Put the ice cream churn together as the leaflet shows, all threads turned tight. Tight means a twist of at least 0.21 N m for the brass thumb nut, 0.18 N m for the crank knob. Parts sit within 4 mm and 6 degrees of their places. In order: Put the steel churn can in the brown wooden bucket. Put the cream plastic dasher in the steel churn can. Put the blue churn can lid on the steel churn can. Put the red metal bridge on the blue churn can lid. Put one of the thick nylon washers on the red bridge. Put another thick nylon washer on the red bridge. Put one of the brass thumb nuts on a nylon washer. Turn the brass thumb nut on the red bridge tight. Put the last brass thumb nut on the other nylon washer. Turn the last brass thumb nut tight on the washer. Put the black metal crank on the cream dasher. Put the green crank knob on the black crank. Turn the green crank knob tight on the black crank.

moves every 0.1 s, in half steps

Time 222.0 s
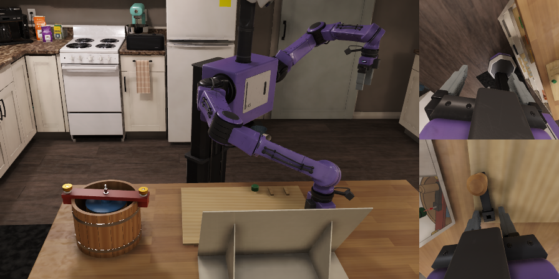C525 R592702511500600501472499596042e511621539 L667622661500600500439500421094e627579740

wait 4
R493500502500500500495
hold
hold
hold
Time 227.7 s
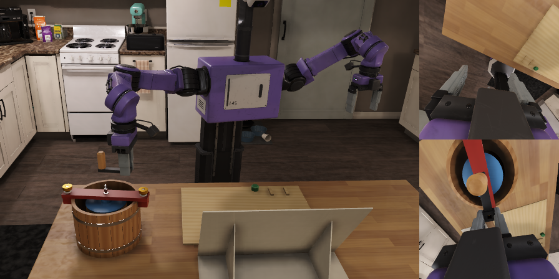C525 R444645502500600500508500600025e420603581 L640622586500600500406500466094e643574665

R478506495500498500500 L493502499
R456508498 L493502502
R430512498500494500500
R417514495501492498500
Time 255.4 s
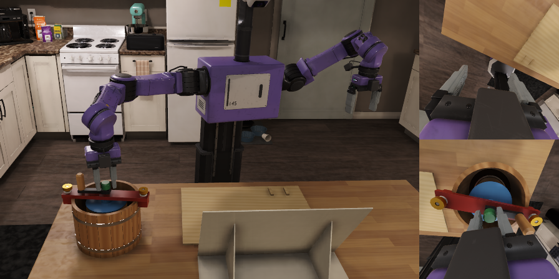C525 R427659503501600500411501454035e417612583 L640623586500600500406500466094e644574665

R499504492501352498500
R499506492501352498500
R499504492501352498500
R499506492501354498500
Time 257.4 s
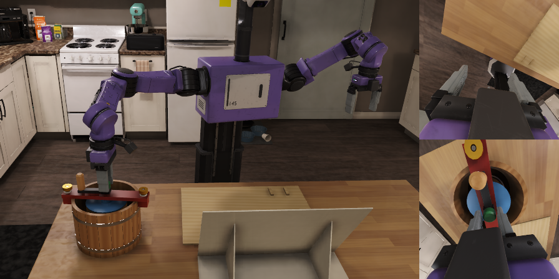C525 R427659502500600500493500600035e418607583 L640623586500600500406500466094e644574665

R499506492501366498500
R499506492501392498500
R499506492501426498489
R499506492501460498500
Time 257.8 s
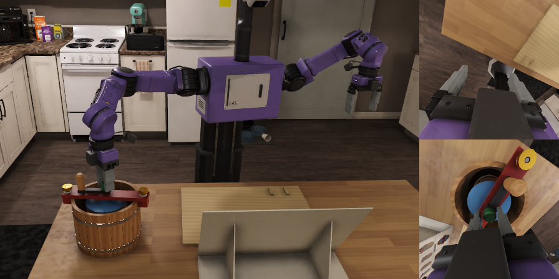C525 R427659502500600499432500573035e418607583 L640623586500600500406500466094e644574665

R499506492
R499506492503496500494
hold
hold
R499508492501512498500
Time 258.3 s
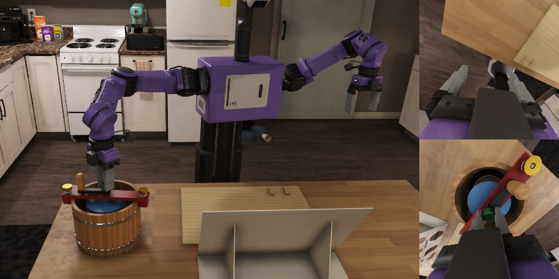C525 R427659502500600499427500568027e418606583 L640623586500600500406500466094e644574665

R499510492501534498500
R499512492503566500500
R499512492503600500500
R499512492503624500500
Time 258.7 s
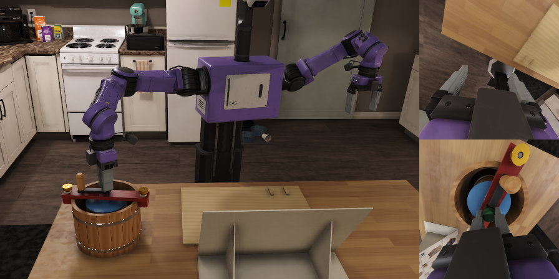C525 R427659502500600499452501588027e418607583 L640623586500600500406500466094e644574665

R499512492501638498500
R499512492501642498500e491502508
R499512492501642498500
R499512492501642498500
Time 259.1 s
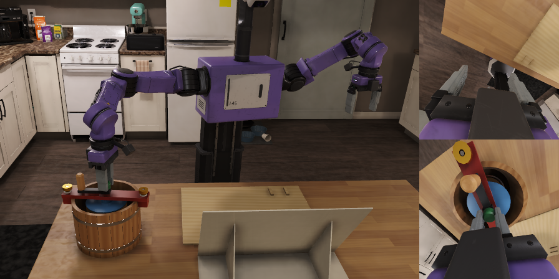C525 R427659502499600499530501595027e418608583 L640623586500600500406500466094e644575665

R499512492501642498500
R499512492501642498500
R499512492501642498500
R499512492501644498500
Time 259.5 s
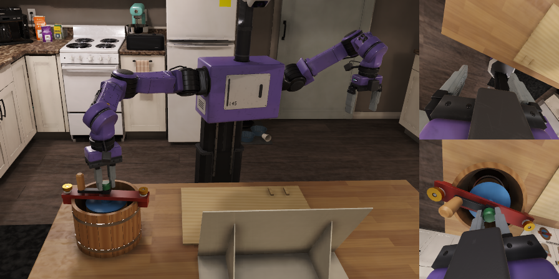C525 R427659502499600500590501543027e418608583 L640623586500600500406500466094e644574665

R499512492501644498500
R499512492501644498500
R499512492503642500500
R499512492503642500500
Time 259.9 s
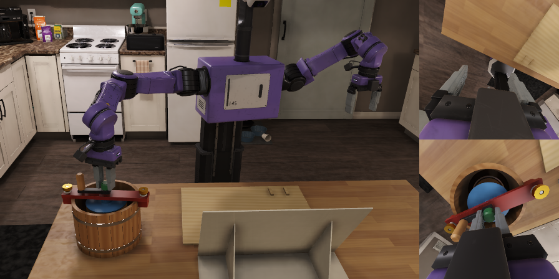C525 R427659502499600500592501461027e418609583 L640623586500600500406500466094e644574665

R499512492503642500500
R501512493503642500500
R501512493503642500500
R501512493503642500500
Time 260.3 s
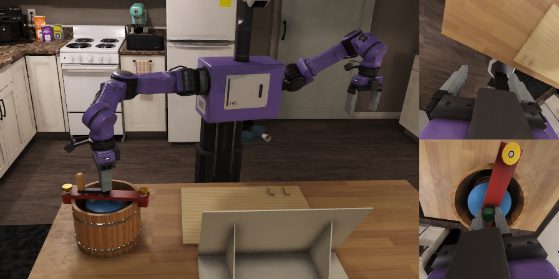C525 R427659502500600501534501406027e418610583 L640623586500600500406500466094e644574665

R501512493503644500500
R501512493503644500500
R501512493503642500500
R501512493503642500500
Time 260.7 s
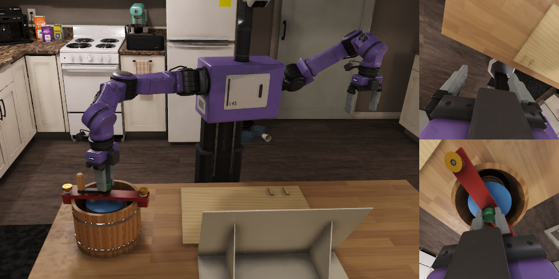C525 R427659503500600500453501412027e418610583 L640623586500600500406500466094e644574665

R499512492503642500500
R499512492503642500500e491506508
R499512492503642500500e490504513
R499510492503630500500
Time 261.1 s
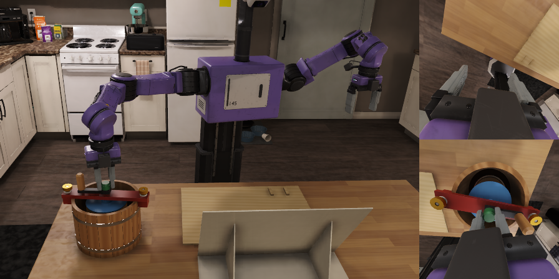C525 R427659503500600500403500475027e417612583 L640623586500600500406500466094e644574665

R499510492501608498500
R499508492501574498500
R499508492501540498500
hold
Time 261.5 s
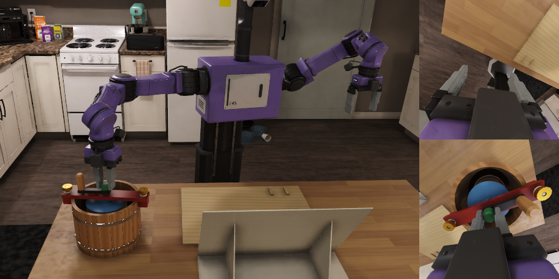C525 R427659503500600500403501525027e417612583 L640623586500600500406500466094e644574665

hold
hold
R499508492501500498510
R499508492501500498508
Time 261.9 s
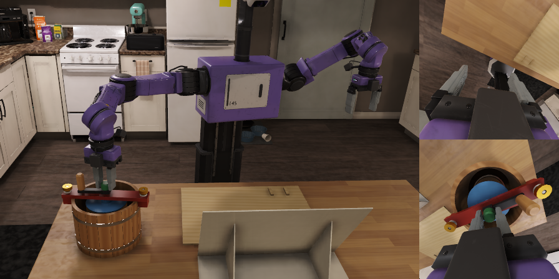C525 R427659503500600500404501527037e417612583 L640623586500600500406500466094e644574665

R499506492501492498500
R499506492501452498500
R499504492501406498500
R499506492501370498500
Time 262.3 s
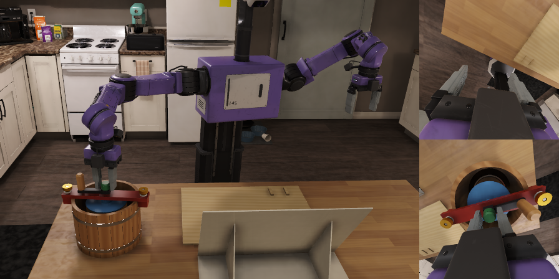C525 R427659503501600500400501504035e417612583 L640623586500600500406500466094e644574665

R499506492501358498500
R499506492501354498500
R499506492501354498500
R499504492501352498500
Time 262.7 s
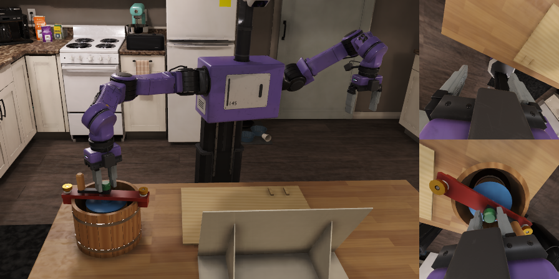C525 R427659503501600501430501429035e417611583 L640623586500600500406500466094e644574665

R499504492501352498500
R499506492501352498500
R499506492501354498500
R499506492501354498500
